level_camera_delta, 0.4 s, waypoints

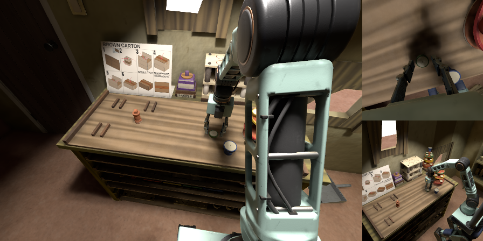R 153 548 479, 0 100 0, 97 0 -25, 56. Base. Head 8 45. Camera 606, 0 71 71, 100 0 0

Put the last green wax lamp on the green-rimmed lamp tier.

R500508500500499500472 E500500
